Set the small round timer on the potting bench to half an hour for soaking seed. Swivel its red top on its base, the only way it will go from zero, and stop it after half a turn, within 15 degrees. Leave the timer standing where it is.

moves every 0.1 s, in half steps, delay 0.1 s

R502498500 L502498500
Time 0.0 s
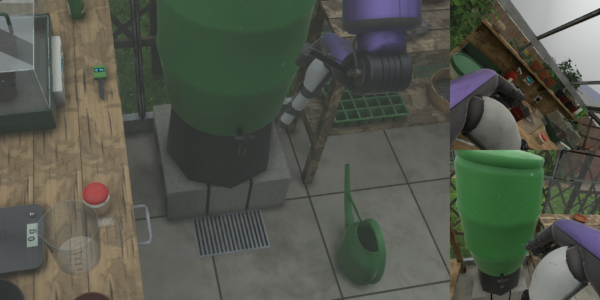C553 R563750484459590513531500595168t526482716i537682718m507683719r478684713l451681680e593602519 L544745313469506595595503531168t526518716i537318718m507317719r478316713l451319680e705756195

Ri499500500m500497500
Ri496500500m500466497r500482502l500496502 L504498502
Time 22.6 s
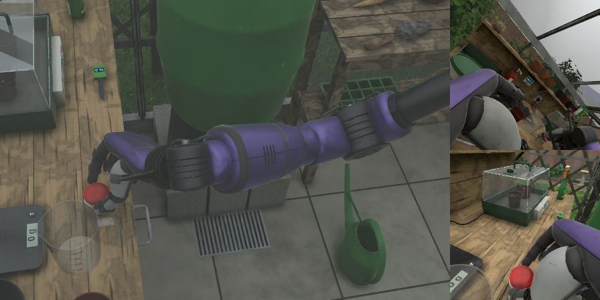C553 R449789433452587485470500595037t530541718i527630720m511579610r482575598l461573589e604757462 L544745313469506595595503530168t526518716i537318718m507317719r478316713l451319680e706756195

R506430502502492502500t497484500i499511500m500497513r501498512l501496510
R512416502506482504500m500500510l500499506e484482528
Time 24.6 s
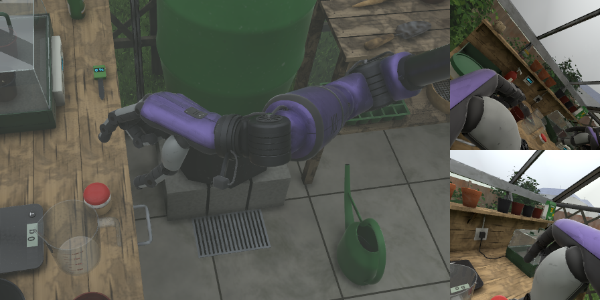C553 R466754434438579496437453562064t526520718i526644720m511576629r482570616l462568604e618755497 L544745313469506595595503530168t526518716i537318718m507317719r478316713l451319680e706755195

hold
hold
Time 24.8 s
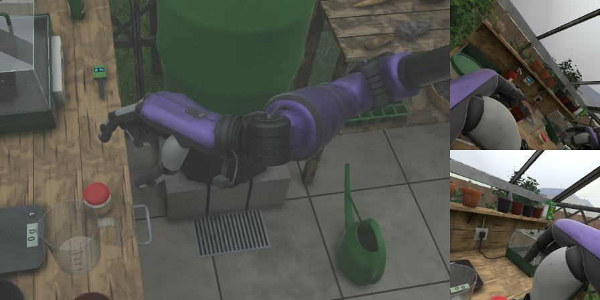C553 R466754434438579496437453562064t526520718i526644720m511576629r482570616l462568604e618755498 L544745313469506595595503530168t526518716i537318718m507317719r478316713l451319680e705755195

hold
hold
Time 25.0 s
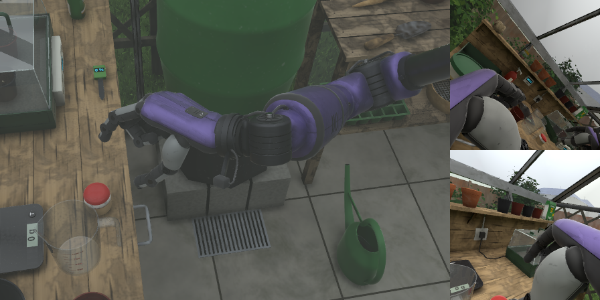C553 R466754434438579496437453562064t526520718i526644720m511576629r482570616l462568604e618755498 L544745313469506595595503530168t526518716i537318718m507317719r478316713l451319680e705755195

hold
hold
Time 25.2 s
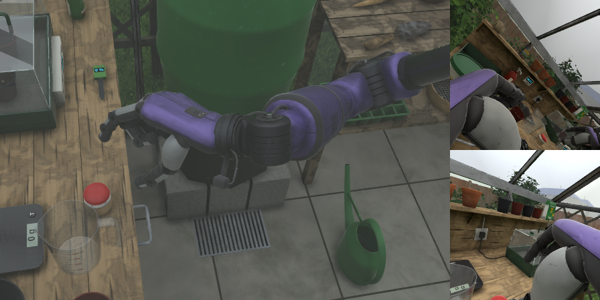C553 R466754434438579496437453562064t526520718i526644720m511576629r482570616l462568604e618755498 L544745313469506595595503530168t526518716i537318718m507317719r478316713l451319680e705755195

hold
hold
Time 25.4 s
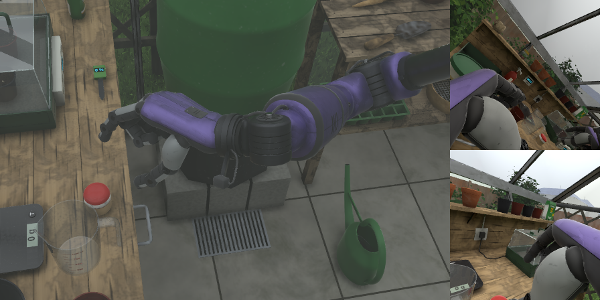C553 R466754434438579496437453562064t526520718i526644720m511576629r482570616l462568604e618755498 L544745313469506595595503530168t526518716i537318718m507317719r478316713l451319680e705755195

hold
hold
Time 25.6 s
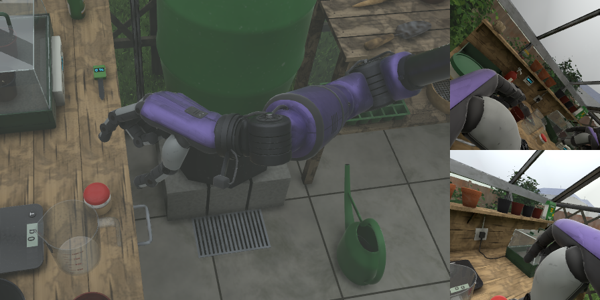C553 R466754434438579496437453562064t526520718i526644720m511576629r482570616l462568604e618755498 L544745313469506595595503530168t526518716i537318718m507317719r478316713l451319680e705755195

hold
hold
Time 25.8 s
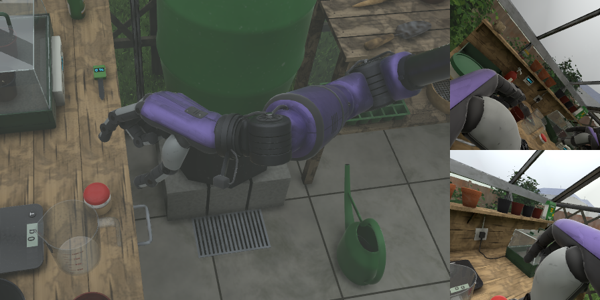C553 R466754434438579496437453562064t526520718i526644720m511576629r482570616l462568604e618755498 L544745313469506595595503530168t526518716i537318718m507317719r478316713l451319680e705755195

hold
hold
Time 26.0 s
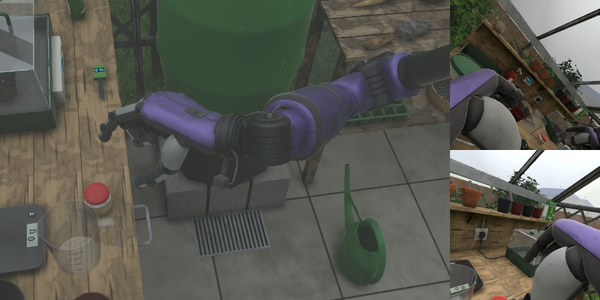C553 R466754434438579496437453562064t526520718i526644720m511576629r482570616l462568604e618755498 L544745313469506595595503530168t526518716i537318718m507317719r478316713l451319680e705755195

hold
hold
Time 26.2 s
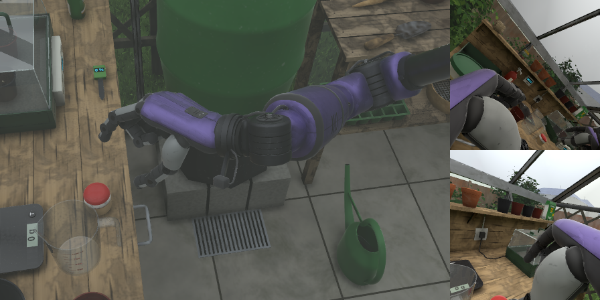C553 R466754434438579496437453562064t526520718i526644720m511576629r482570616l462568604e618755498 L544745313469506595595503530168t526518716i537318718m507317719r478316713l451319680e705755195

done
